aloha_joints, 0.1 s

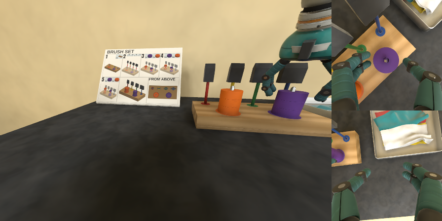R joints 86 142 -74 118 112 -53 101, 361 -557 184, 42 -8 -90, -20 -98 -1, 72, tips 0 -45 145, 12 44 146, -12 44 147. L joints 132 -8 -87 43 -82 61 -65, 482 -335 105, 27 -33 -91, -81 -58 -3, 72, tips 0 45 145, 12 -44 147, -12 -44 147. Torso joints 410. Base. Head 0 20. Camera 193 0 159, 94 0 -34, 0 -100 0
[2.298, -0.134, -1.524, 0.742, -1.428, 1.069, -1.140, 0.57, 0.000, 0.045, 0.145, 0.012, -0.044, 0.147, -0.012, -0.044, 0.147, 1.496, 2.481, -1.286, 2.063, 1.960, -0.924, 1.767, 0.57, 0.000, -0.045, 0.145, 0.012, 0.044, 0.146, -0.012, 0.044, 0.147, 0.410, 0.000, 0.000, 0.000, 0.001, 0.350]

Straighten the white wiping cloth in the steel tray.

[2.324, -0.099, -1.510, 0.787, -1.420, 1.088, -1.122, 0.58, 0.000, 0.046, 0.145, 0.012, -0.045, 0.147, -0.012, -0.044, 0.147, 1.496, 2.481, -1.285, 2.064, 1.960, -0.924, 1.768, 0.58, 0.000, -0.046, 0.145, 0.012, 0.044, 0.146, -0.012, 0.045, 0.147, 0.410, 0.000, 0.000, 0.000, 0.001, 0.350]
